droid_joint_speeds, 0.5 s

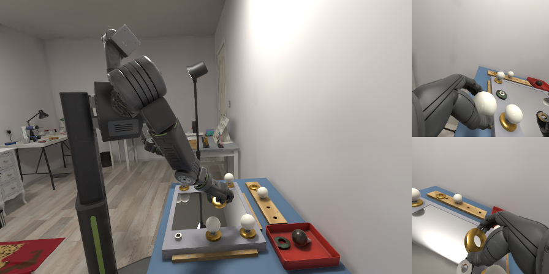R joints 36 104 -98 125 -38 -26 160, 304 -413 135, 20 35 -91, 88 -48 1, 47, tips 12 11 104, 20 70 105, 5 71 105, -8 35 48, -18 35 43. L joints 54 58 -118 130 -45 -39 164, 314 50 147, -1 -82 -58, -100 1 0, 43, tips 13 -10 104, 20 -65 106, 5 -65 105, -8 -36 47, -18 -35 43. Torso joints 825. Base. Camera -45 -953 506, 48 85 -20, 87 -50 -4

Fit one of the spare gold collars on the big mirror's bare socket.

[-0.33, -0.08, -0.42, 0.21, -0.11, -0.77, -0.58, 0.60, 0.000, 0.000, 0.000, 0.000, 0.000, 0.000, 0.000, 0.000, 0.000, 0.000, 0.002, -0.002, 0.000, 0.000, 0.000, 0.00, 0.00, 0.00, 0.00, 0.01, 0.00, 0.00, 0.65, 0.002, 0.000, 0.000, 0.000, 0.000, 0.000, 0.000, 0.000, 0.000, 0.000, 0.000, 0.000, 0.000, 0.000, 0.000, 0.000, 0.000, 0.000, 0.000]
